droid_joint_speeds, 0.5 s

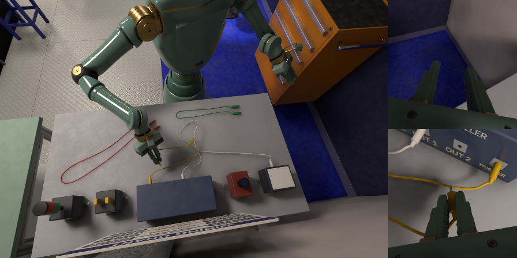R joints 16 74 -13 111 -145 65 -4, 528 -461 72, 63 -4 -78, 20 -96 22, 11. L joints 48 30 -37 126 56 -146 -61, 552 263 171, 72 39 -57, 49 -87 2, 33. Torso joints 275. Base. Camera 744 -452 840, -31 24 -92, 54 84 4

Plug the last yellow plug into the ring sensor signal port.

[-1.05, -0.20, 1.09, -0.13, -0.04, -0.43, 0.45, 1.00, 0.00, 0.00, 0.00, 0.00, 0.01, -0.01, 0.00, 0.70, -0.002, 0.000, 0.000, 0.000]
